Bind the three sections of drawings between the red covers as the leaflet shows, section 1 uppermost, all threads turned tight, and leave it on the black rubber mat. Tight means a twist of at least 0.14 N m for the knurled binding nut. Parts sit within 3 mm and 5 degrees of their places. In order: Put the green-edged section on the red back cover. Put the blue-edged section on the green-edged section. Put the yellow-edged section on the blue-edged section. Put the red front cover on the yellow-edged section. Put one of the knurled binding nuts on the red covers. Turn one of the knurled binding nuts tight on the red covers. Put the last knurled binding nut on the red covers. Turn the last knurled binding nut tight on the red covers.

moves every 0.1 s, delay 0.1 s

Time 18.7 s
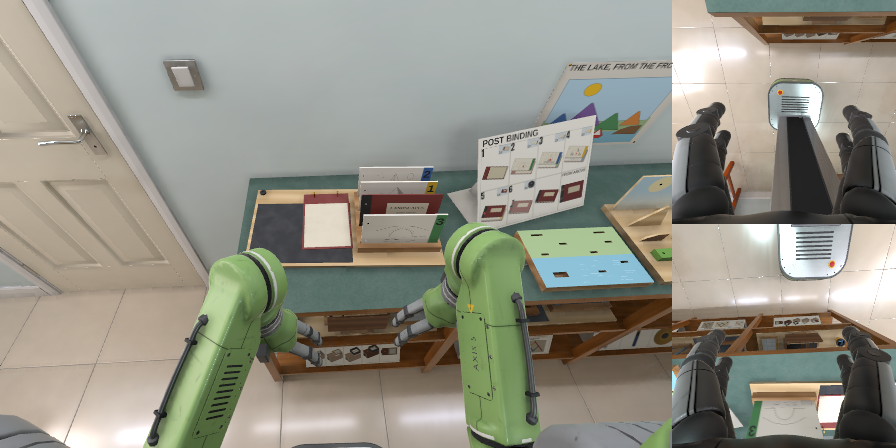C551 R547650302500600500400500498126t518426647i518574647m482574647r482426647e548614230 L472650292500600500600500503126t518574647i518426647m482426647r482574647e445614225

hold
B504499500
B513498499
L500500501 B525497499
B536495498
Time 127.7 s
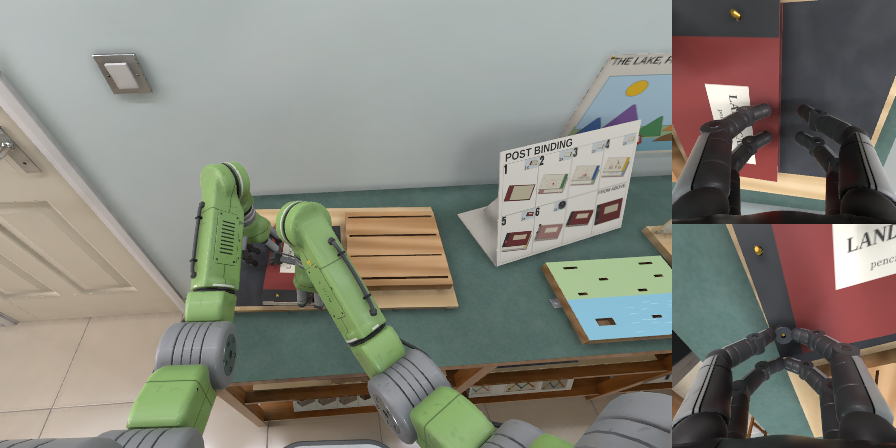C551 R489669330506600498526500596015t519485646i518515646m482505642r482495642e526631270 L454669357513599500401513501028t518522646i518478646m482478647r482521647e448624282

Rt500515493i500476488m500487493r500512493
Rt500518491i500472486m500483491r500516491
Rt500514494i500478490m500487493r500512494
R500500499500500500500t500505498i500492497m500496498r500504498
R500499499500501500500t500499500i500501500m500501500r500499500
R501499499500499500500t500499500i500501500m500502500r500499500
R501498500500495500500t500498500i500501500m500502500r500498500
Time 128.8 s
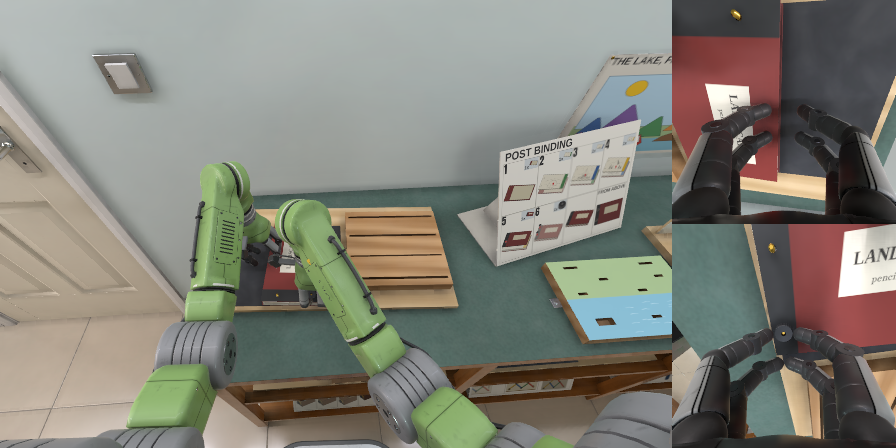C551 R489667331507600500498500600024t519480646i518520646m482510642r482491642e526628271 L454669358513599500401513501028t518522646i518478647m482478647r482521647e448624282

R498496507500445500500m500509503r500491503
R497499506500443500500t500499500i500501500m500509503r500491503 Li500499500
R495500505500443500500t500499501m500506502r500494502
R493499504500443500500
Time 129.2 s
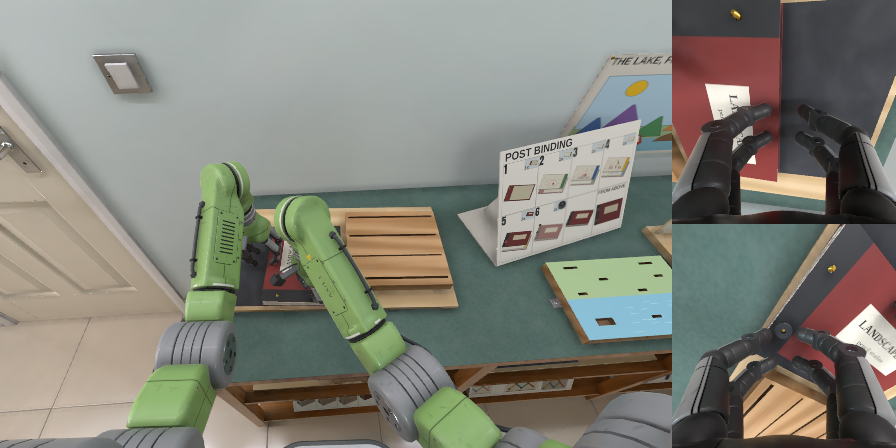C551 R488666334505600504424501565026t519479646i518521646m482519645r482481645e526626271 L454669358513599500401513501028t518522646i518478647m482478647r482521647e448624282

R493499502501443500500m500502501r500498501
R493499500500443501500r500498501
R492499498500443501500 Lm500499500
R493500497500444500500
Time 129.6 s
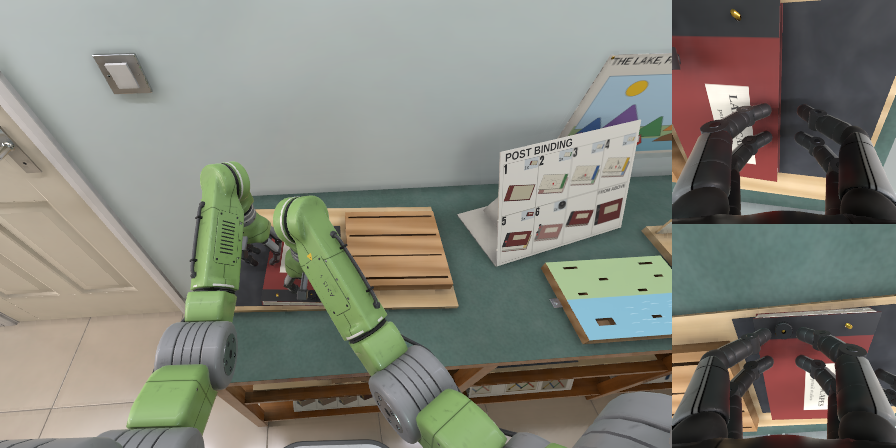C551 R485666335500600506400500494027t519478647i518522646m482521647r482479646e526625270 L454669358513599500401513501028t518522646i518478646m482478647r482521647e448624282

R493500495500444500500
R494499494501443500500
R496499493501443500500
R498499491500443500500 Li500500501
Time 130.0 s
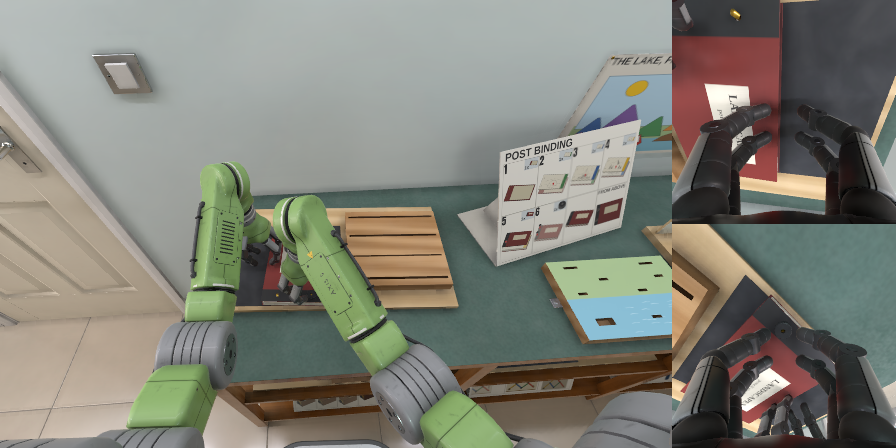C551 R481666334495600504440500420027t519478647i518522646m482522647r482478647e527623269 L454669358513599500401513501028t518522646i518478646m482478646r482521647e448624282

R499499491500443500500
R501499491500443500500
R503500491500443500500
R504500492500443500500
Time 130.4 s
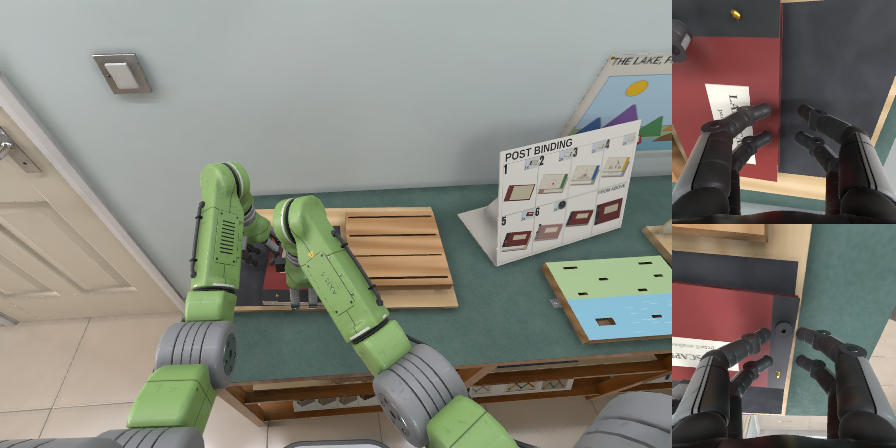C551 R481666330494600499523500403027t519478647i518522646m482522647r482478647e527619268 L454669358513599500401513501028t518522646i518478647m482478646r482521647e448624282

R506500493500443500500
R507499494500443500500
R508499496500443500500
R508499498500443500500
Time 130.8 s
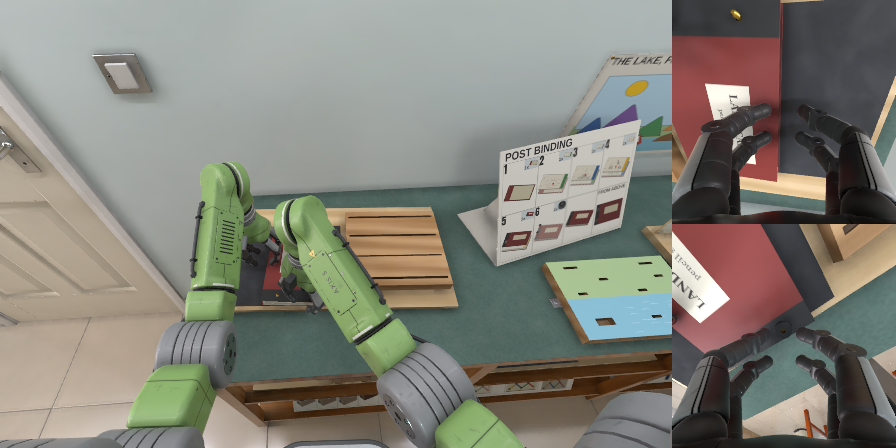C551 R483666327497600494589500454027t519478647i518522646m482522647r482478647e528614267 L454669358513599500401513501028t518522646i518478647m482478646r482521647e448624282

R509501499500443500500
R509501500500445500500
R507503502500451500500
R505505502500459500500
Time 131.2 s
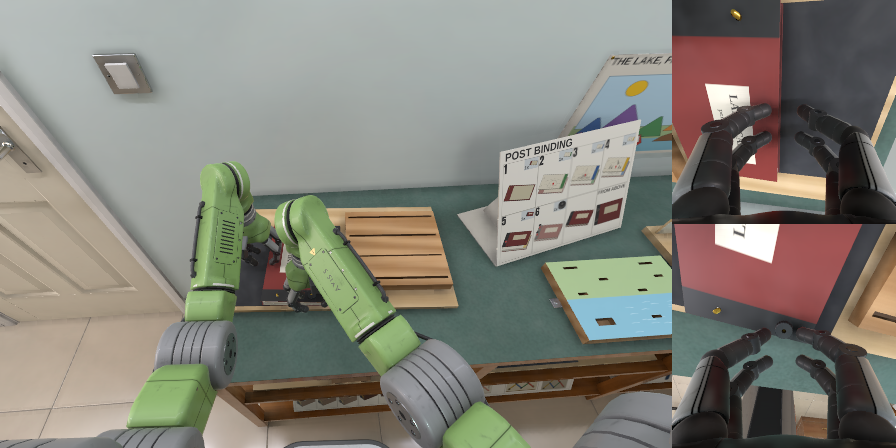C551 R487666327502600494592500538027t519478647i518522646m482522647r482478647e529610267 L454669358513599500401513501028t518522646i518478647m482478646r482521647e448624282

R504505502500470500500
R503504501500481500500
R501503500500491500500
R501501500501497500500
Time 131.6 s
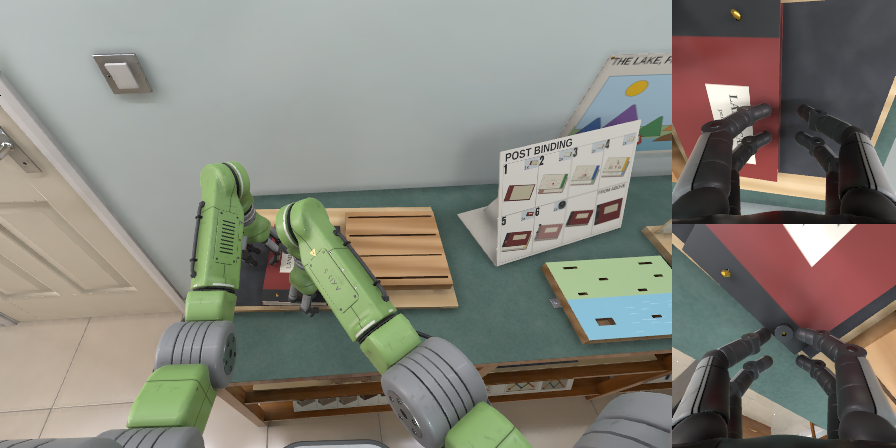C551 R488668328505600495563501577027t519478647i518521646m482522647r482478647e529608267 L454669358513599500401513501028t518522646i518478647m482478646r482521647e448624282

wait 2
Ri500501501
Li500500499
R500500499i500502501 Li500500499
Li500499500
Li500500501m500501500
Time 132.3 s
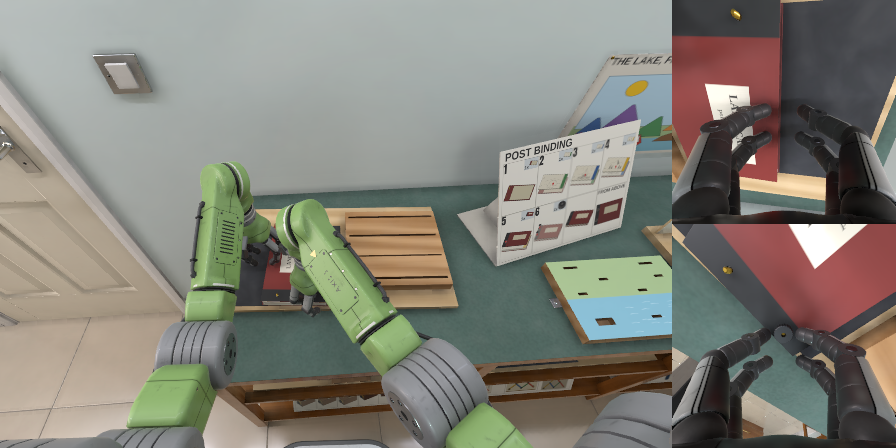C551 R488669328505600496563500578027t519478647i518521647m482522647r482478647e529608267 L453670358513599500401513501027t518522646i518478646m482478646r482521647e448624282

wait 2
Rt500505500i500495500m500495500r500505500
hold
Rt500506500i500495500m500495500r500505500
Rt500506500i500495500m500495500r500505500
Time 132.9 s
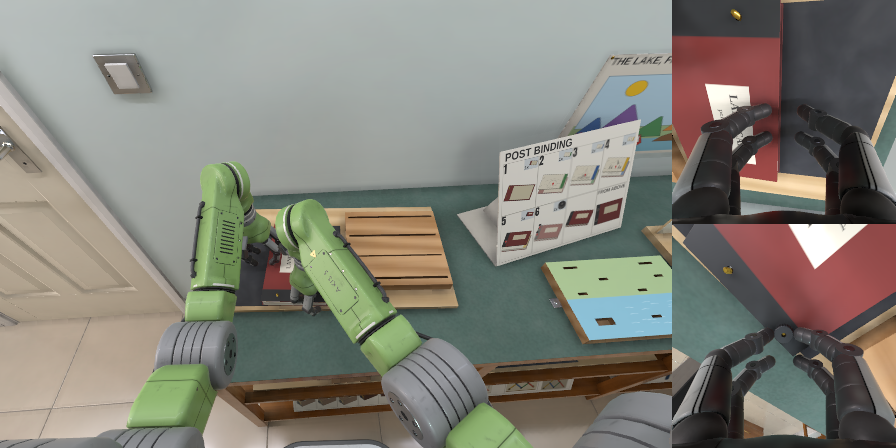C551 R488669328505600496563500578020t519482647i518518647m482518647r482482647e529608267 L453669358513599500401513501027t518522646i518478646m482478646r482521647e448624282

Rt500501500i500499500m500495500r500505500
R500501499t500500499m500495500r500505500
Rm500495500r500506500
Rm500495500r500506500
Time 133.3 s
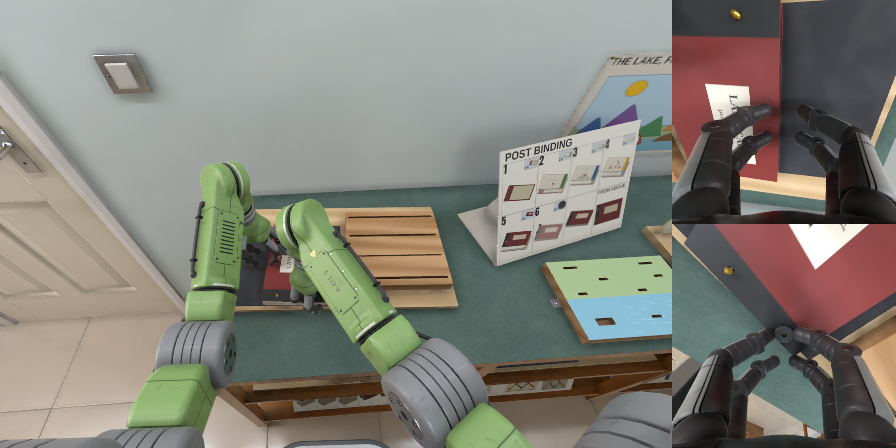C551 R488668328505600496563500578020t519483647i518518647m482512647r482488647e529608267 L453669358513599500401513501027t518522646i518478646m482478646r482521647e448624282

Rm500495500r500506500
Rm500494500r500506500
Rt500507498i500490497m500491496r500509496
Rt500519491i500472487m500475484r500525484 Li500499500
Rt500530483i500458473m500462470r500538469
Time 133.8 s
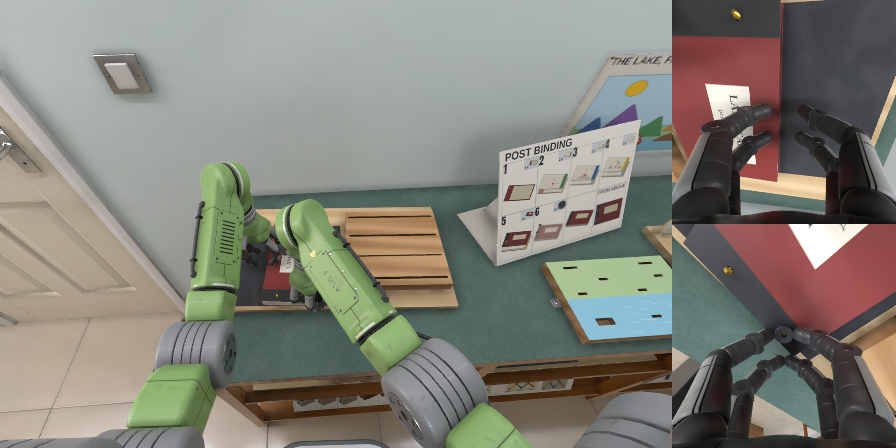C551 R488669328505600496563500578019t519483647i518518647m482507647r482494647e529608267 L453669358513599500401513501027t518522646i518478646m482478646r482521647e448624282

Rt500532481i500455469m500460467r500540466 Li500499501
Rr500540467 L500502499m500499500
R500499499499501500500m500460468 L500504499
R499499499499507500500i500456470 L500506498m500499501
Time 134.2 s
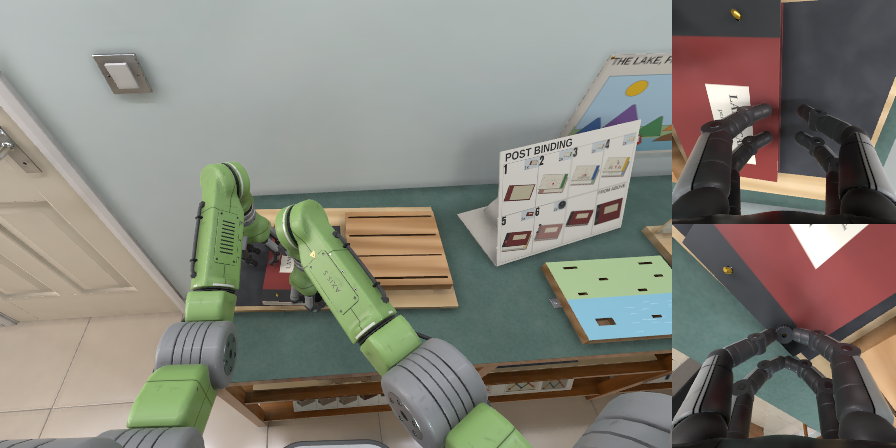C551 R488669328505600496563500578014t519486645i518516646m482505645r482496645e529608267 L454670358513599500401513501027t518522646i518478646m482478646r482521647e448624282

R498499498500517500500e500500500 L500508498
R497499497501530500500 L500510498i500498501
R495499496500542500500 L499511498
R493499497500548501500 L499512498i500497502
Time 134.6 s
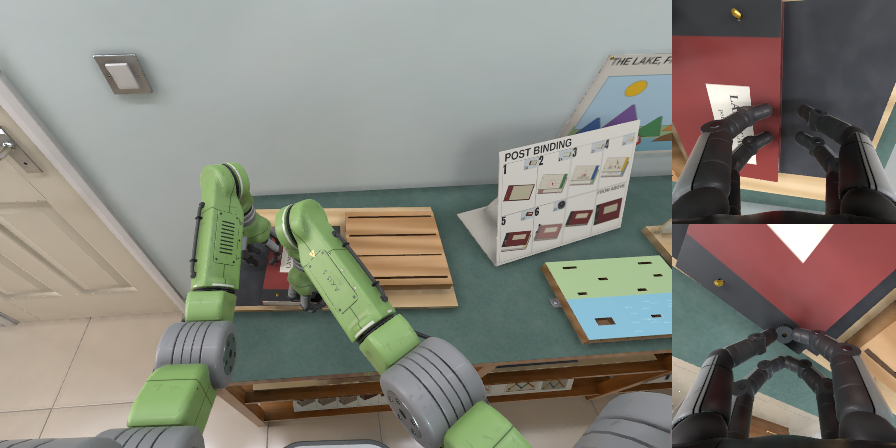C551 R487669328504600495585500552014t519486645i518516646m482505645r482496645e528610268 L454670358514599501401514501027t518522646i518479646m482479646r482521647e448624283

R493499498500551501500
R492499500500552500500 Li500497503m500498502
R492499501500551500500
R493499502500551500500
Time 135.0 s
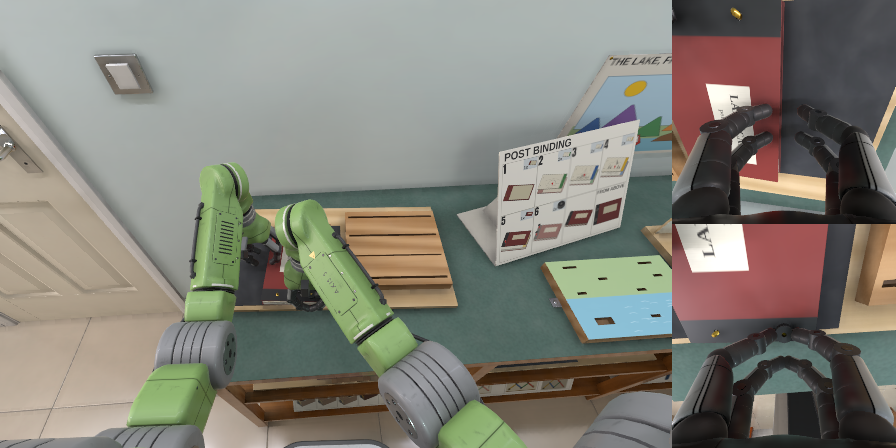C551 R484669327499600494599500488014t519486645i518516646m482505645r482496645e528613268 L454670359514599501401514501027t518522646i518479645m482479646r482521647e448624283

R494499504500552500500
R495499505500551500500 Li500496503
R495499505500551501500 Li500496504m500497503
R497499506500552501500
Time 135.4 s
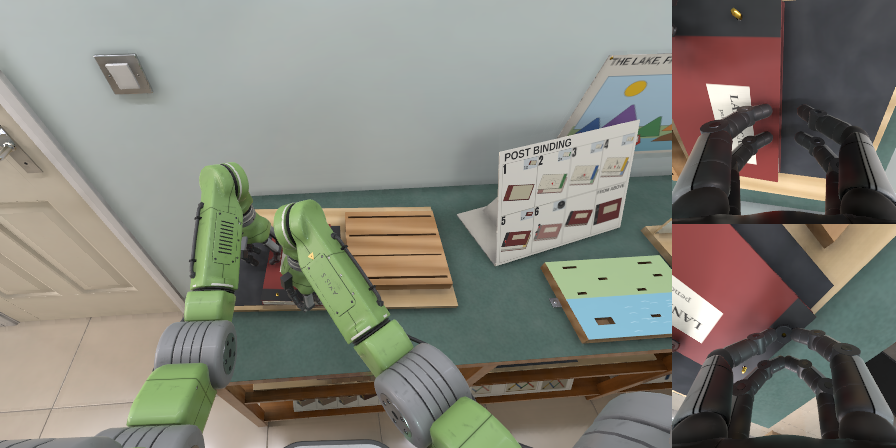C551 R481669329495600496563500422014t519485646i518515646m482505645r482496645e527618269 L454670359515599501401515501027t518522646i518479645m482479646r482521647e448624283

R498499507500552500500
R499499507500552500500 Li500495503m500496502
R501499507500552500500 Lm500496502
R502499506499547500500e499503502
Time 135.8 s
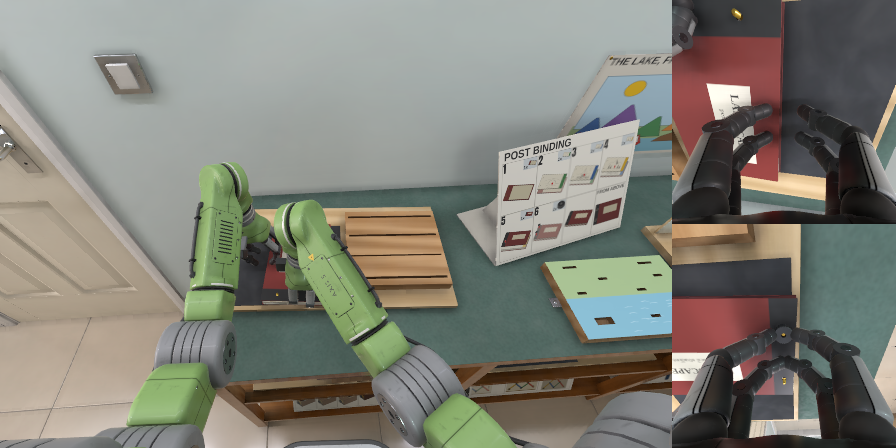C551 R480669333494600501490501401014t518485646i518515645m482505645r482496645e527622270 L454670359515599501401515501026t518522646i518479646m482479647r482521647e448624283

R502499505500540500500e499502502 Li500494503m500496502
R502499503500531500500e500502500
R502499502500523500500
R501499501500515500500 Lm500495502
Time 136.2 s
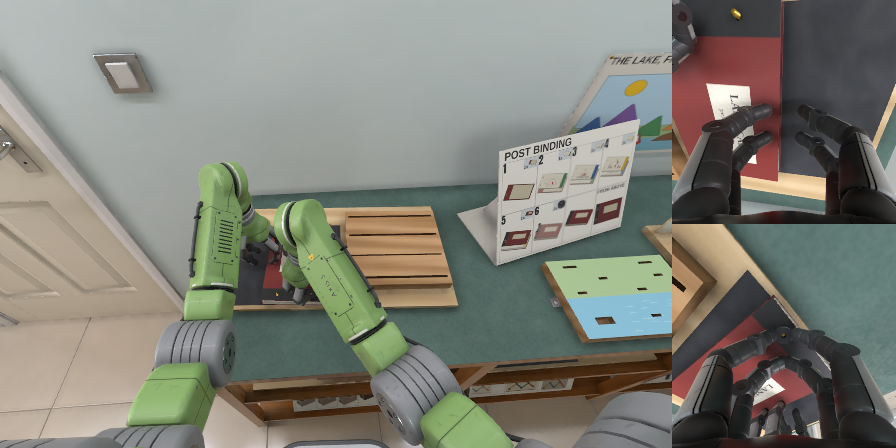C551 R481668335495600505432500426014t518485646i518515645m482505645r482496645e527624270 L453669359514599501401514501027t518522646i518479646m482479647r482521647e447624284

Li500494503
hold
Li500494503
R499499500
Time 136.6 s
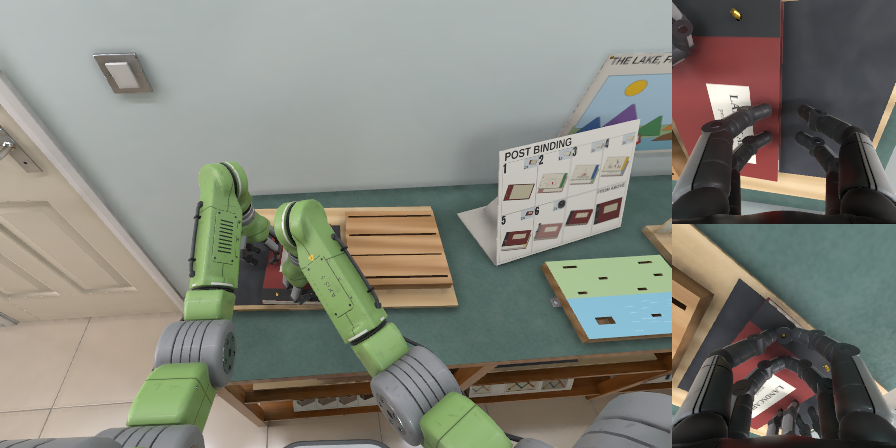C551 R482668335496600506426501433014t518485646i518515645m482505645r482496645e527624270 L453669359514599501401514501027t518522646i518478646m482478647r482521647e447624284

R500499501499507500500
R501499502499517500500 Lm500495502
R502499502500524500500 Li500493503
R503499502500526500500
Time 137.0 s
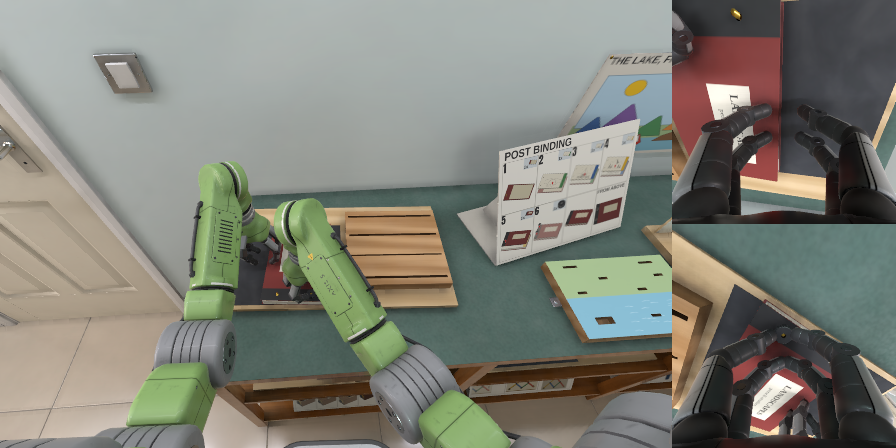C551 R482668336497600506416500446014t518485646i518515645m482505645r482496645e526624271 L453669359514599501401514501027t518522646i518478646m482478647r482521647e447624284

R503499502500526500500
R503499502500527500500
R502499501500521500500
R501499501500510500500
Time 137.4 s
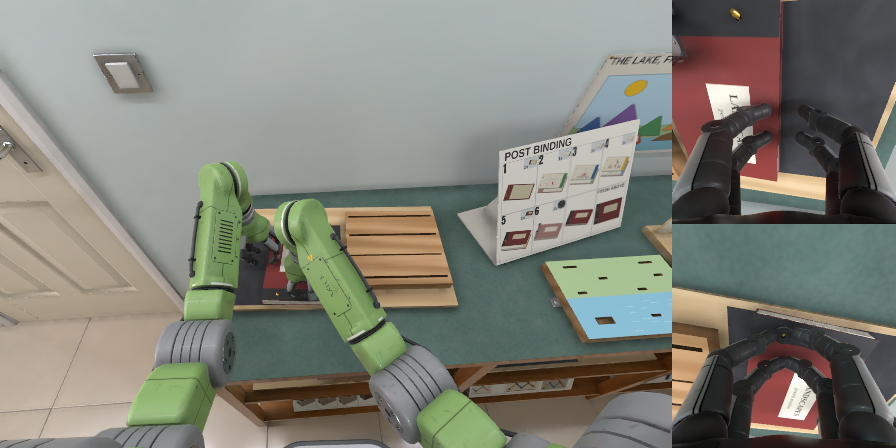C551 R484668337499600507402501481014t518485646i518515645m482505645r482496645e526626271 L453669359514599501401514501027t518522646i518478646m482478647r482521647e448624284

hold
hold
R502499501500514500500i499457471
R504499501500528501500
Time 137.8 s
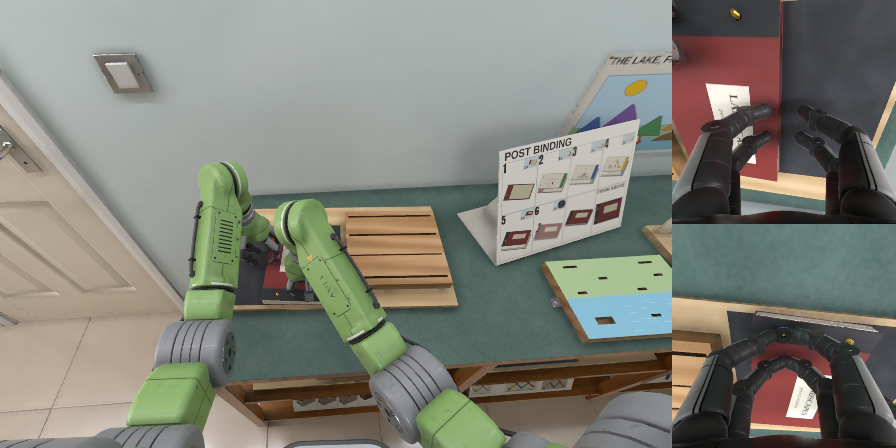C551 R484668337500600507401501488014t518485646i518515645m482505645r482496645e526626271 L453669359514599501401514501027t518522646i518478646m482478647r482521647e448624284

R504499501500532501500 Li500493503
R504499501499530500500
R502499501499519500500
R501499501500507500500i499457471 Lm500495501
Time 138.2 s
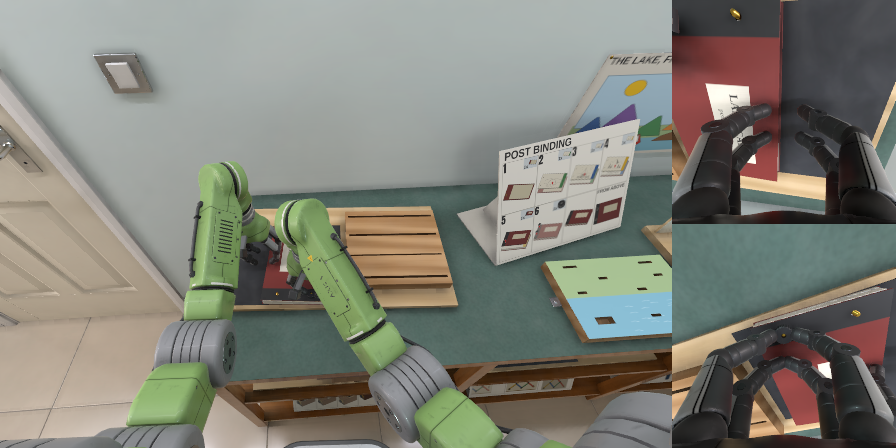C551 R486668337502600506405500532014t517485646i518515646m482505645r482496645e526627272 L453669359514599501401514501028t518522646i518478646m482478647r482521647e447624284

Ri499457471
Ri498457471
R500499501500503500500i498457471
R502499501500514500500i498457471
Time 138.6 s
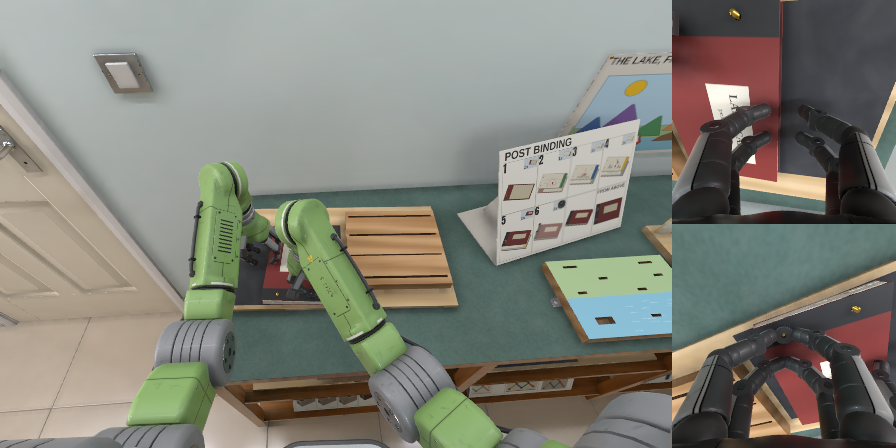C551 R486668336503600506406500535014t517485646i518515646m482505645r482496645e526627272 L453669359514599500401514501028t518522646i518478646m482478646r482521647e448624284

R504499500500525500500i498457471
R504499499500530500500i498457471
R504499499500529500500i498457471 Lm500496502
R503499500499519500500i498457471 L501512498
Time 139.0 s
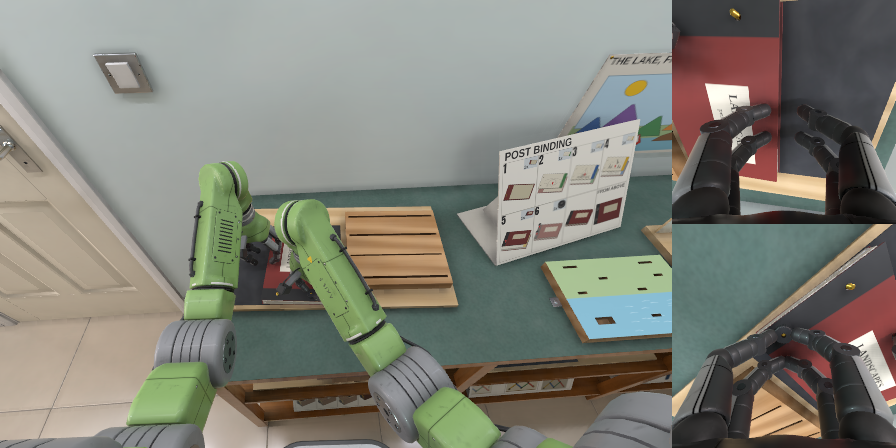C551 R488668336505600505424500565014t517485646i518515646m482505645r482496645e526628272 L453669359514599500401514501028t518522646i518477646m482477646r482521647e448624284

Ri498457471
Ri498457471 Li500494504
Ri498457471
Rt502525487i498465480m500468477r500532477
Rt501509496i499487495m500488494r500512494
R500499501500500501500t500499500i500500501m500500501r500500501 Lm500496502
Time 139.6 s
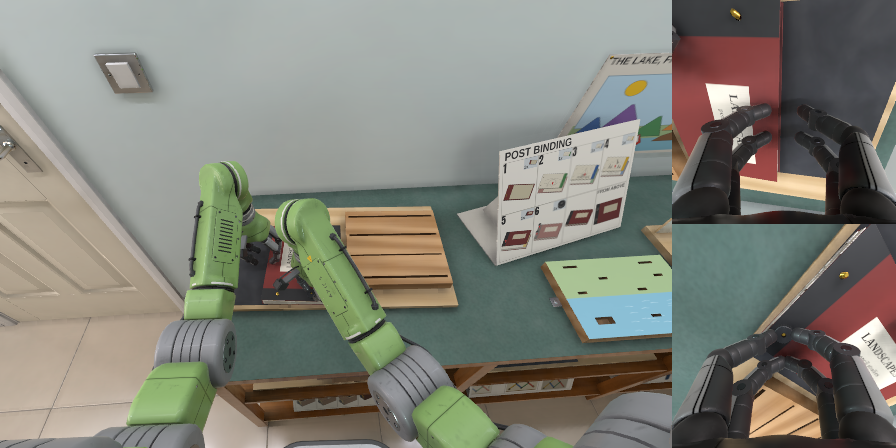C551 R488668336505600504431501572015t517485646i518516646m482505645r482495645e526628272 L454669359514599500401514501028t518522646i518478647m482478647r482521647e448624284

R500500501500499501500t500499500i500501500m500501500r500499500
R501500501500499500500t500499499i500502499m500501499r500499499
R500501501500499500500t500499499i500502499m500501499r500499499
R500499501500498500500t500495500i500505500m500506500r500494500 L500510498
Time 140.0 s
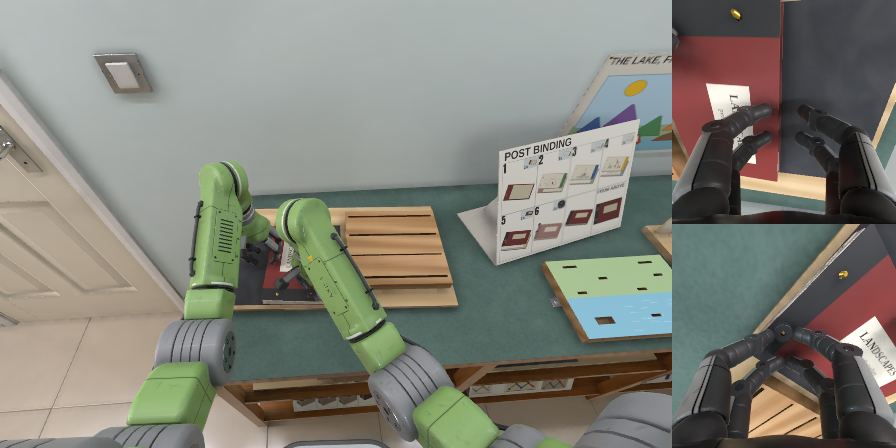C551 R488668336505600505430500571020t517482646i518518646m482508646r482493646e526628272 L453669359514599500401514501027t518522646i518478647m482478647r482521647e448624284

R500490501t501492501i500506501m500513501r500487501 L500500498i500493503
R501482503499497500500t501495501i500504501m500512501r500487501 L499488500500498503500i500493503
R506483513499487501500t501499501i500500501m500509501 L492477512503492504500m500498500
R512489523499476502500t500503500i500499500r500495500 L482471526505485505500i500502498m500502499
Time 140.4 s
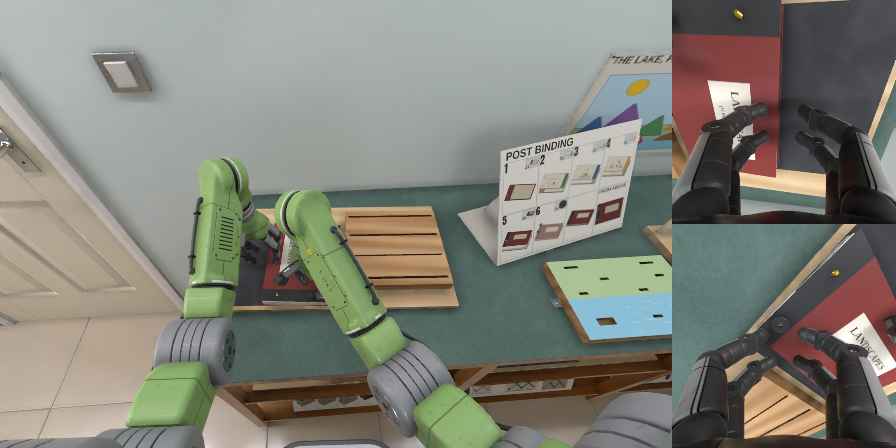C551 R489662338504600504423500564031t518476647i518523647m482520646r482480646e526624273 L452664360511599502401511496034t518522646i518472650m482474648r482521647e448621284

R515496530498469503500 L474481538507478507500i500505497m500503498
R515500533498466503500t500501500 L468493545508473508500i500505497m500503499
R514502533498467503500 L465498550508472508500i500503499
R513503529499471502500 L466499550509472508500
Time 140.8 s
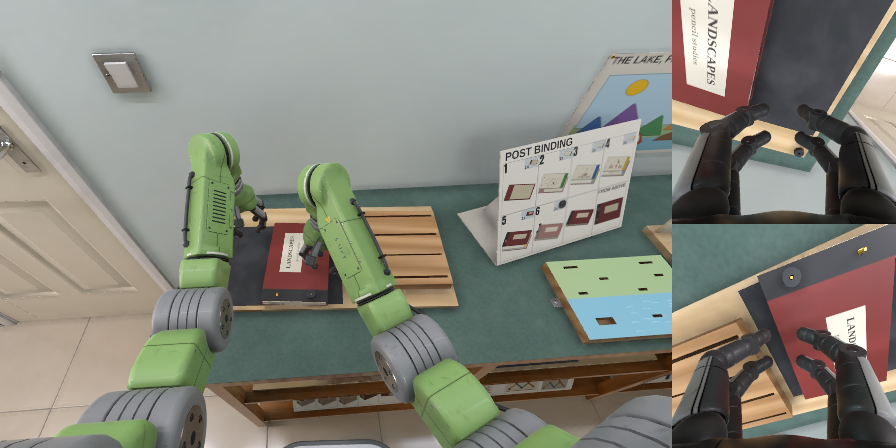C551 R494662350498600501403498526028t518478647i518522647m482522647r482478646e527621281 L440660377500599512406504465029t518522646i518477647m482477647r482522647e446617293

R509507519500481501500 L468498546509473509500
R505510509500490501500 L471498541509476508500
R503506502501495501500 L479501530507483506500
L487504517505489504500
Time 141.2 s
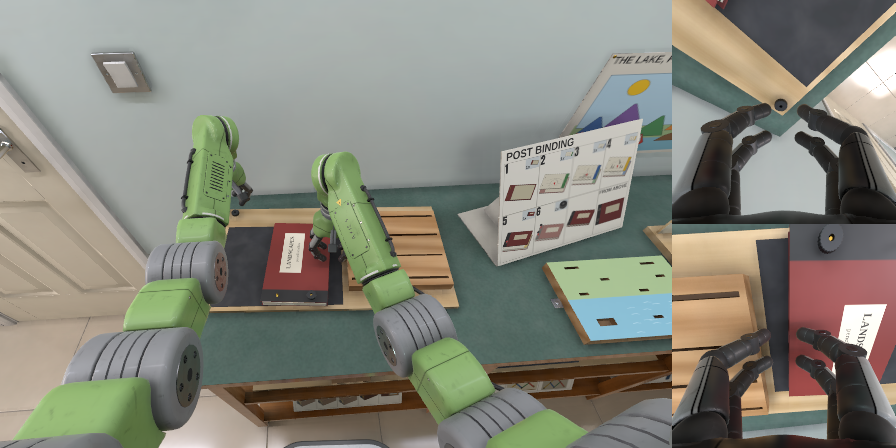C551 R497665357497600499400497500028t518478647i518522647m482522647r482478646e528617287 L426660396483597519426500433028t518522646i518478647m482478647r482522647e444606306

L495503506
hold
L500500499501500500500
hold
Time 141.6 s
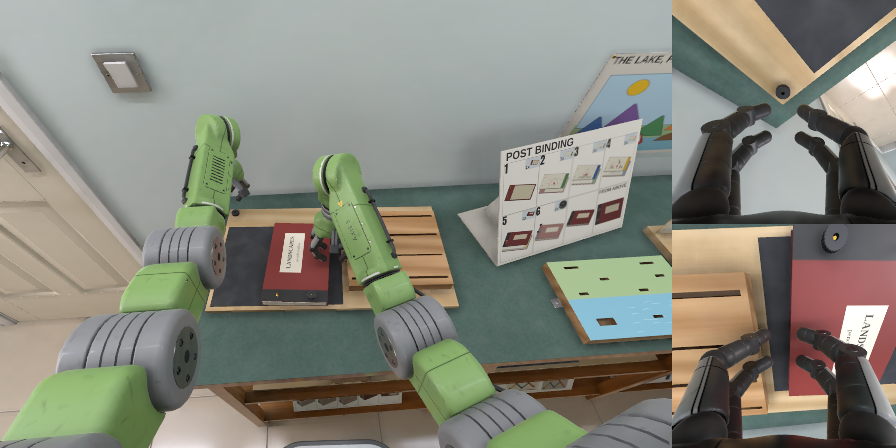C551 R497665357496600500400496500028t518478647i518522647m482522647r482478646e528618287 L424661400479596520430500428028t518522646i518478647m482478647r482522647e443601310

hold
hold
hold
L500510499500499500500
L500521500
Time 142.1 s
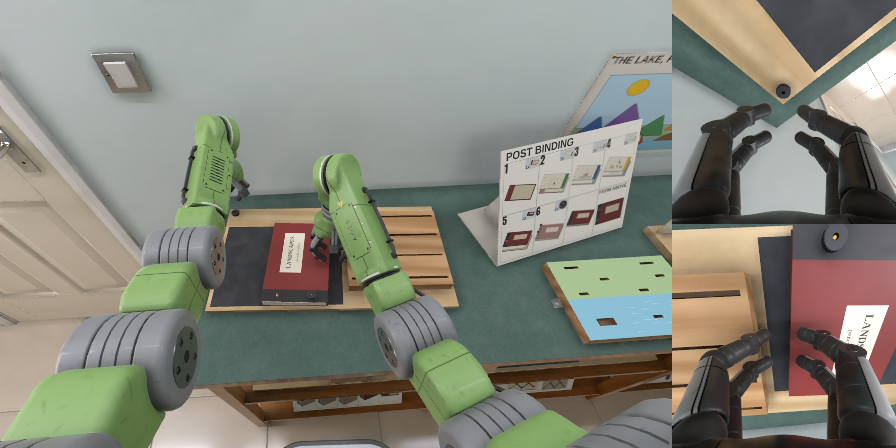C551 R497665357496600500400496500028t518478647i518522647m482522647r482478646e528618287 L423663400479596520431500428028t518522646i518478647m482478647r482522647e443601310

L500523500
L500519500501500501500
L501513498
L501507497
